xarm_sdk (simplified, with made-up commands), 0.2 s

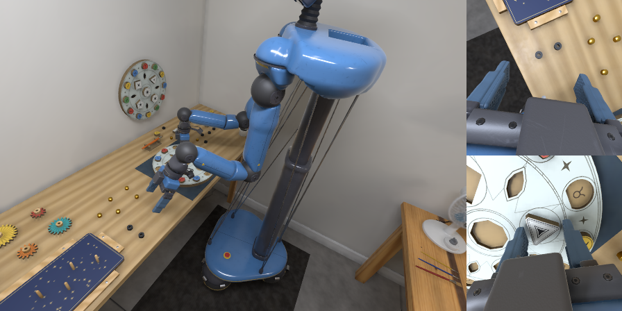R 495 0 43, 0 0 -100, 58 -82 0, 51. L 356 487 187, 36 38 -85, 72 -70 0, 94. Base. Camera -11 982 880, 17 -78 -61, -94 -32 15
right.set_servo_cartesian([495.1, -0.1, 43.5, 179.8, -0.1, 35.3])
right.set_gripper_position(465)
left.set_servo_cartesian([356.4, 487.3, 187.3, -179.8, -31.6, 45.6])
left.set_gripper_position(850)
base.move(0.0, 0.0, 0.0)

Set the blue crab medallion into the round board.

right.set_servo_cartesian([495.7, -8.0, 64.9, 179.8, 0.2, 33.3])
base.move(0.0, 0.1, 0.0)
